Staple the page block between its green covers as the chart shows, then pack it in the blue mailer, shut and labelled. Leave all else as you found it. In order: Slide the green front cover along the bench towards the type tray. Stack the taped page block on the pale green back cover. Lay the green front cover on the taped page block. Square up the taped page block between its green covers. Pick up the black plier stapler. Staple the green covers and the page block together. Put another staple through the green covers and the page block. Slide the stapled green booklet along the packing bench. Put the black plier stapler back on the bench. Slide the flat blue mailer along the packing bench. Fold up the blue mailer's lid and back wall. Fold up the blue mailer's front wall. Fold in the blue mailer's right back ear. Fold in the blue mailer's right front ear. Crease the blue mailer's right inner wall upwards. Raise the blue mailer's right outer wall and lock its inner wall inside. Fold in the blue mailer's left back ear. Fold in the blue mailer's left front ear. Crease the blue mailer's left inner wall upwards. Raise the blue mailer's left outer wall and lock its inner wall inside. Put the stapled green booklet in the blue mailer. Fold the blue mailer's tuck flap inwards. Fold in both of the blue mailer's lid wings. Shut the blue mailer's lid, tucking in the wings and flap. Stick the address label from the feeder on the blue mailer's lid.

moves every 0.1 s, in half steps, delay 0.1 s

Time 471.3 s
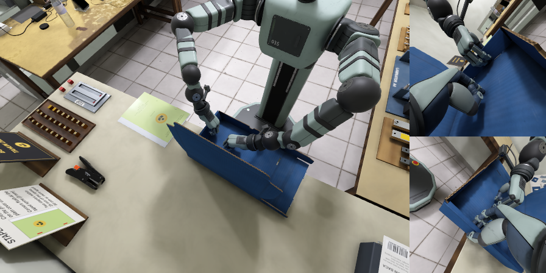C561 R492695369482597513575522438018t513525605i518554604m504557603r489556601e470620436 L511700348465593509590536478000t518463567i514457605m505463563r491466555e589609336

R491524509521502521500
Li502512495
Li502513495
R488522510
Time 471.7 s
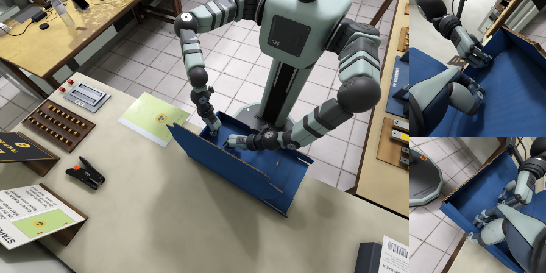C561 R492695369474595519573532440018t513525605i518554604m504557604r489556601e472618432 L511700348464593509590537478000t518463567i514457605m505463563r491466555e588609336

hold
Li499515494
Li498514494
Li500514494
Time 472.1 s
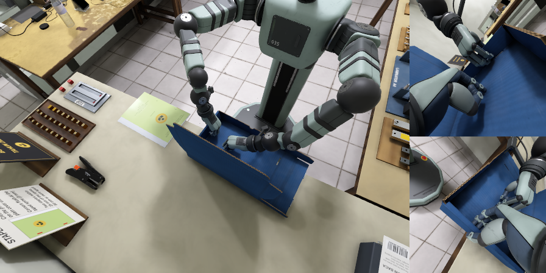C561 R492695369474595519573532440017t513525604i518553604m504556603r489555601e472618432 L510700347464593508591537479000t518463567i518458605m505463563r491466555e589609336

Rt503530486 Li502511495
hold
Li503512495
R493520507507502505500
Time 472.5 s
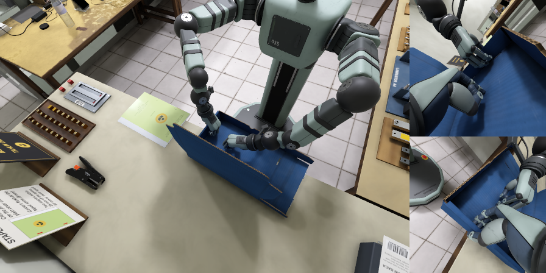C561 R492695369473594520572534440013t513527604i518552604m503555604r489555601e473618431 L511700348465593509590536478000t518463567i514459605m505463563r491466555e588609336

Li503513494
hold
hold
hold
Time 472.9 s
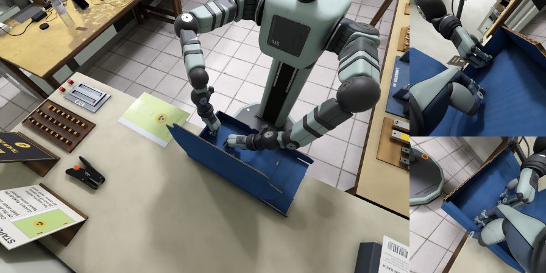C561 R492695369473594521572535439012t513528604i518551604m503555604r490554601e473618431 L511700348465593509590536478000t518463567i514460605m505463563r491466555e588609336

Rr500498500
hold
hold
hold
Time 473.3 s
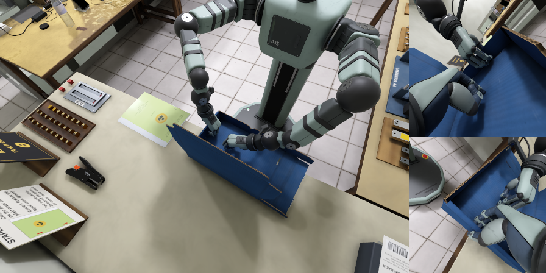C561 R492695369472594521572535440011t513529603i518550603m503554604r489554601e473618431 L511700348465593509590536478000t518463567i514460605m505463563r491466555e588609336

hold
hold
Li503513494
hold
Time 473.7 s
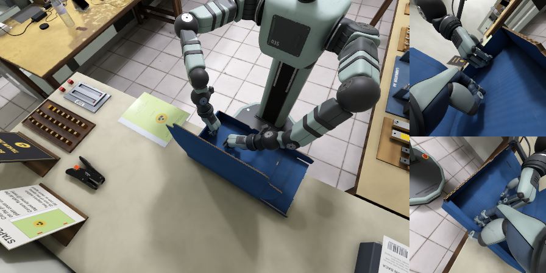C561 R491696369472594522572535440010t513529603i518550603m503554604r489553601e473618431 L511700348465593509590536478000t518463567i514460605m505463563r491466555e588609336

R495518505506500503500
R497520504509500507500t503525488m500495498r500498500
R498520502512500512500t504525488i499488496m500494498r500497500
R497522504514500514500
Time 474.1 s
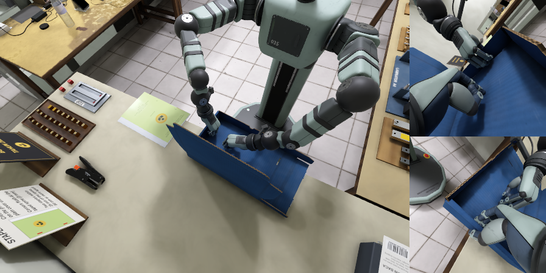C561 R491696370471593524571538440006t513532602i518549603m503552603r489553601e474618429 L510700348465593508591536478000t518463567i514460604m505463563r491466555e588609336

R495524503512500514500
hold
R495522505507502507500
hold
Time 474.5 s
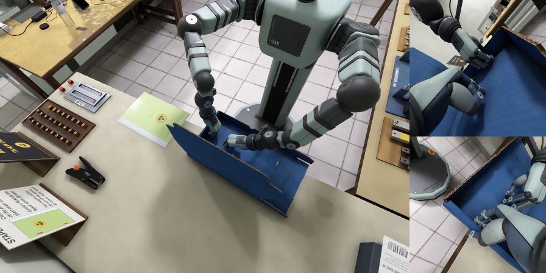C561 R491696370465590528569545443008t513530603i518549603m503553603r489552601e477616426 L511700348465593508591536478000t518463567i514460605m505463563r491466555e588609336

hold
hold
R495518505501502496500t502518493i499492497m500496499e491516509
R495514505492502487500t500504499i500498500m500499500r500499500e475522531
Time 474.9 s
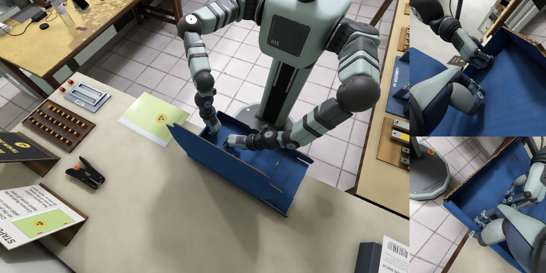C561 R491696370466590527569544442008t513530603i518549603m503552603r489552601e476617426 L511700348465593508591536478000t518463567i514460605m505463563r491466555e588609336

R495508503488502484500t500499500i500501500m500501500r500501500e473520537
R495504503486500482500
R498498502485500480500t500499500i500501500m500502500r500502500
R500492500483500479500t500498500i500501500m500502500r500502500 Li503512495
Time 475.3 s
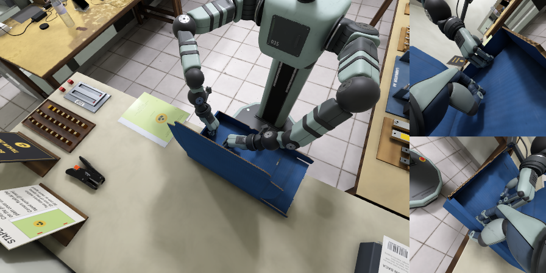C561 R491697370479596517574527438010t512529603i518551604m503553603r489553602e471620434 L510700348465593509591536478000t518463567i514460604m505463563r491466555e588609336

R500490498481500477500t500496500i500503500m500504500r500504500
R501488496483500479500i500503500
R503472496490500486500t500495501i500504501m500502501r500504500 Li502511495
R502454498t500495501i500504501m500502501
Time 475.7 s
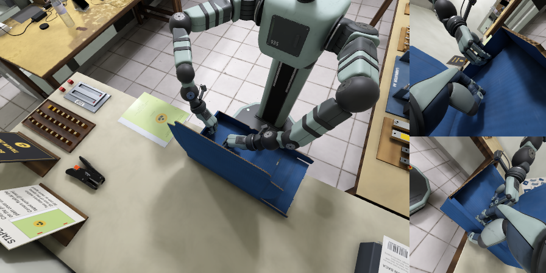C561 R491693370494600504576507436018t512525603i518554604m503557603r489558602e466623444 L510700348465593509591536478000t518463567i515462604m505463563r491466555e588609336

R503442496t500495501i500504501m500502501 Li502511495
R502446498t500496501i500503501m500502501 Li501508497
R500468498i500502501r500501501
R500490498 Li502510496
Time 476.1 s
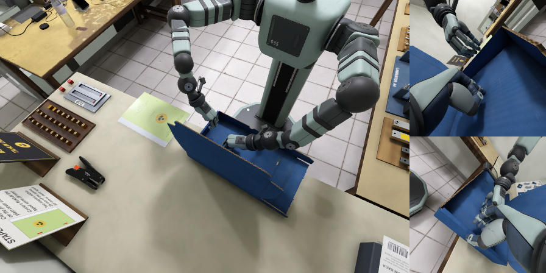C561 R491683370495600504576506436026t512520604i518558605m503559605r489559602e466618445 L510700348465593509591536478000t518463567i515461604m505463563r491466555e588609336

Ri500501500e498508498 Li502510496
hold
hold
R497502495498500500500t501502500i499498500m500499500r500497500
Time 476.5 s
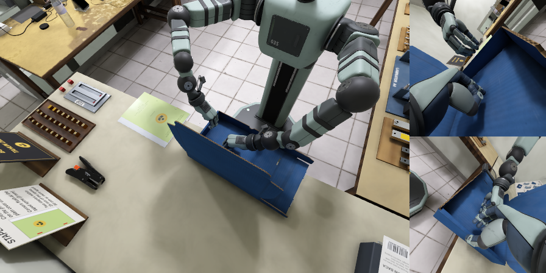C561 R491682369495600504576506436027t512519604i518559605m503559605r489560603e466618445 L510700348465593509591536478000t518463567i515461604m505463563r491466555e588609336

R493502493498498498500t501505500i499495500m500496500r500494500
R491502493499498496500i500495500r500494500
R491502491498496498500t500505500i500495500m500496500r500494500 Li502509496
R491502493498496498500t500504500i500495500m500496500r500494500
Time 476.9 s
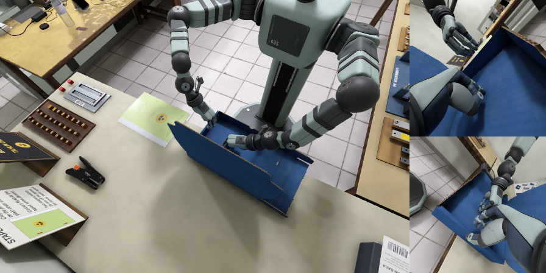C561 R490682368497600503577504437019t513524604i518555605m503556605r489554603e466618445 L510700348465593509591536478000t518463567i515461604m505463563r491466555e588609336

R491502491498498498500t500504500i500495500m500496500r500494500
R491502491499498496500t500504500i500494500m500496500r500494499 Li502509496
R491502491496496497500t500504500i500494500m500496500r500494499 Li501507497
R493500493496496497500t500504500i500494500m500496500r500494500
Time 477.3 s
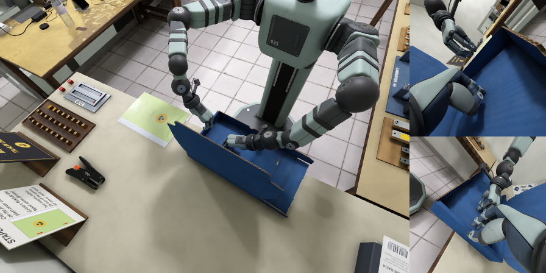C561 R487683367499600501579501438009t513528605i518548606m503551605r489547602e466618443 L510700348465593509591536478000t518463567i515462604m505463563r491466555e588609336

R493502493498498498500t500504500i500494499m500496500 Li501506497
R497512495t500505500m500495500 Li501508497
R499518496t500505500i500498500m500495500
R498514498t500505500i500499500m500495500
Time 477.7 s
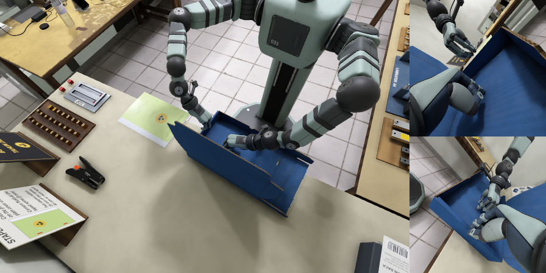C561 R486684366500600499580500440000t513533605i518543605m503546605r489542602e466619443 L511700348465593509591536478000t518463567i514460605m505463563r491466555e588609336

Rt500508497i500495498m500498499 Li501508496
Rt502519492i499488495m501496498
Rt501511496i499493498m500498499 Li501508496
R500502498t501503499i499497499m500499500 Li501508496
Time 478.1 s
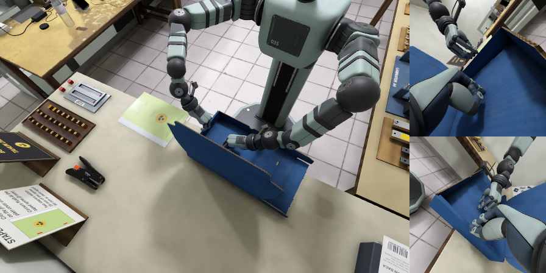C561 R486685366500600499580500440000t512538604i519542605m504542605r489542602e467620443 L510700348465593509591536478000t518463567i514459604m505463563r491466555e589609336

Rm500499500 Li500506497
R501504496t501503499
R501506494 Li500505498
Li500506498
Li502511496
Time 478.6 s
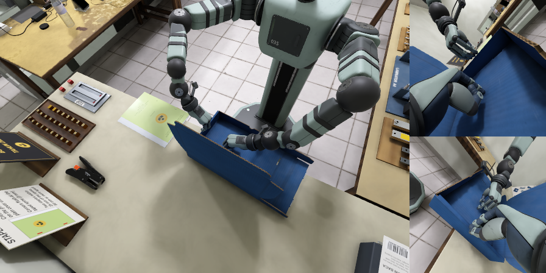C561 R486685366500600499580500440000t512536604i518542605m504542605r489542602e467620442 L511700348465593509591536478000t518463567i514459604m505463563r491466555e588609336

Ri500499500
Rt501504499
R499506496t501504498
R499510496t500503498m500500499
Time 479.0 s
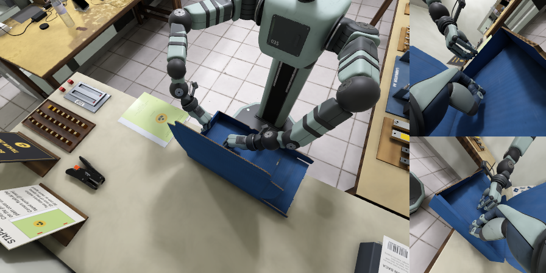C561 R486685366500600499580499440000t512535605i518541605m504542605r489542602e467620442 L510700348465593509591536478000t518463567i514460605m505463563r491466555e588609336

R500516498m500501500
R498520498m500501500
R498522500m500500501
R496522499
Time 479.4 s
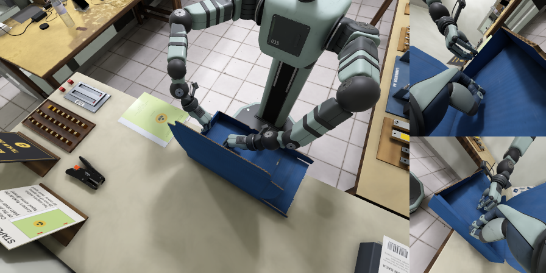C561 R487685365500600499580499440000t511534604i518539605m504542604r489542602e467620442 L511700348465593508591536478000t518463567i514459605m505463563r491466555e588609336

R496524499
Rm500501500
Rm500501500 Li502511495
Ri501503500
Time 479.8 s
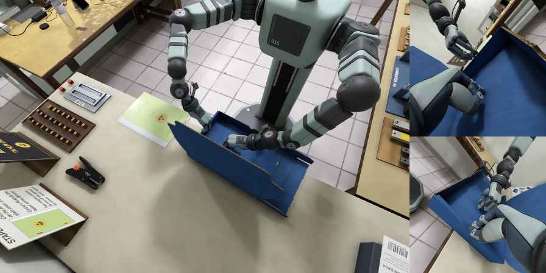C561 R487685365500600498580499440000t511533604i518538604m504541604r489542602e467620442 L511700348465593508591536478000t518463567i514459605m505463563r491466555e588609336

Ri501503501
R496498497502500500500
R496476499t501505498i501504501 Li501512495
R498460498 Li502513494
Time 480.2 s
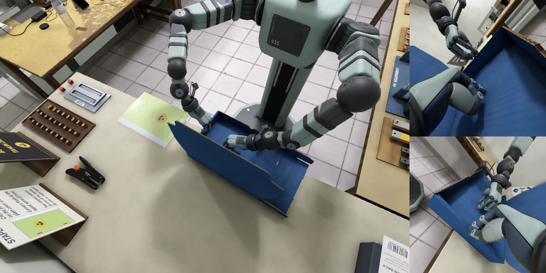C561 R486685365500600499580499440000t511534604i518540605m504542604r489542602e467620442 L510700348465593508591536478000t518463567i516459605m505463563r491466555e589609336

R500468500 Li501511495
L514536498
R500500500
hold
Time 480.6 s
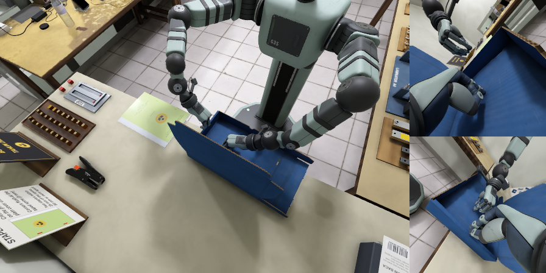C561 R486679365500600499580499440000t511534603i519540605m504543604r489542602e467616442 L510700348465593509591536478000t518463567i515461604m505463563r491466555e588609336

R500496498 L515526496i502510496
R500480498 L515492496
R506466499500502498500 L510454497
R522470499493510493500 L504416501
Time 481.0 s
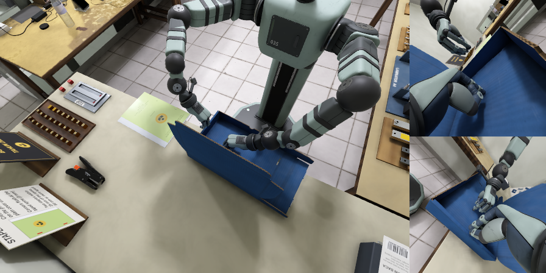C561 R486678365500600499580499440000t511534603i519540605m504543604r489542602e467615443 L512699348468594508592533478000t518463567i515464603m505463563r491466555e589607337

R538482501486516488500 L512408500i499500500
R544490502484520484500 L540430487499492496500i500498501
R543492498484520482500 L569458469499482492500i500498501
R543492496484520482500e489544535 L583472457501478492500i500498501
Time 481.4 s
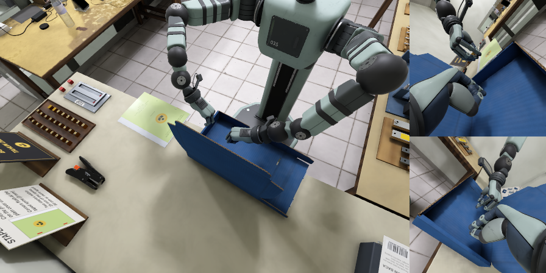C561 R493673364510599490571486431000t511534603i519540605m504543604r489542602e463620452 L517682345470595506593531482000t517463567i515463603m505463563r491466555e599589340

R539492495486518484500i500501500 L585472455501478492500
R524496499491512491500t501504499 L585470459499478490500i499498501
L584472461499478490500
L582472461499478492500
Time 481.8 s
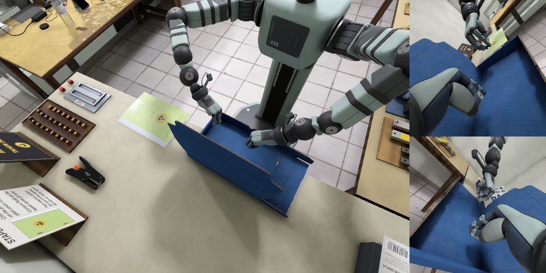C561 R500672363517597481562474426000t511534603i518540605m504543604r489542602e462625457 L535676335475597501597525498000t518463567i515461604m505463563r491466555e615580342

L583472459499478492500
L583472459501478490500
L574474464501480492500
L545484480499488496500
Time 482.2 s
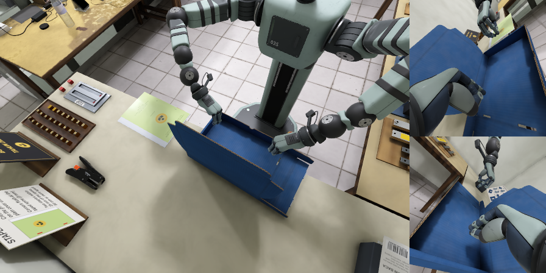C561 R500672363517597481562474426000t511534604i518540605m504543604r489542602e462625457 L553670326481598498597519514000t518463567i515461604m505463563r491466555e628573349

hold
L500500500500500498500
hold
hold
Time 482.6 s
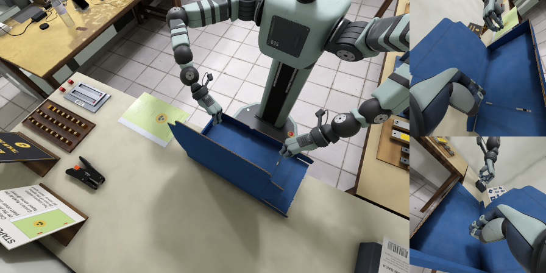C561 R500672363517597481562474426000t511534604i518540605m504543604r489542602e462625457 L557669325483598497597518517000t518463567i515461604m505463563r491466555e629572349

hold
hold
R501498504 L502500500
R501496506
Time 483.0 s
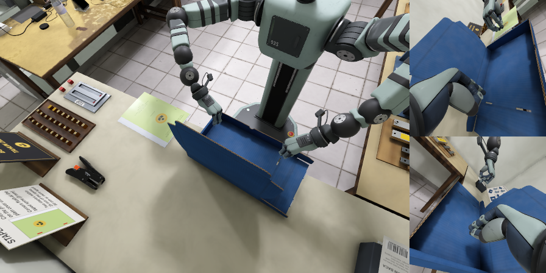C561 R500672363517597481562474426000t511534604i518540605m504543604r489542602e462625457 L557669325483598497597517517000t518463567i515461604m505463563r491466555e629572349

L502498500
hold
hold
R502500502
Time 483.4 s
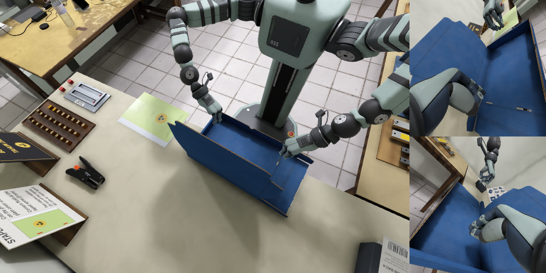C561 R500671364517597481562474426000t511534604i518540605m504543604r489542602e462625457 L557669324483598497597517517000t518463567i515461604m505463563r491466555e629572350

B500499505
B500495518
L502500502 B500490535
B500486550
B500484560
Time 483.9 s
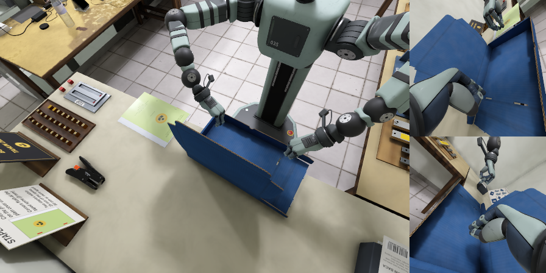C561 R503671360518597482566474429000t511535604i519540605m504543604r489542602e460625452 L562669324483598497596517522000t518463567i515461604m505463563r491466555e633572353

B500482566
B500481567
B500483562
B500486552
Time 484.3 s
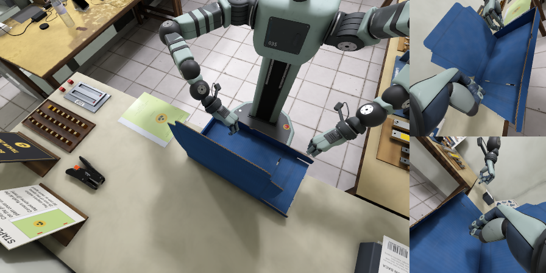C561 R516671351521597485578474443000t511535604i519540605m504543604r489542602e456625432 L581669326484598493590517540000t518463567i515461604m505463563r491466555e645572368

B500489539
B500494522
hold
hold
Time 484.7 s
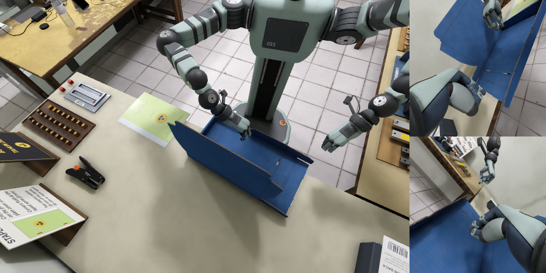C561 R524672346523597488584474453000t511535604i519541605m504543604r489542602e456625420 L592669329485598491584517551000t518463567i515461604m505463563r491466555e650573379

hold
hold
hold
Lt500500501i500497501
Lt500501512i499486504m499499507r500501503
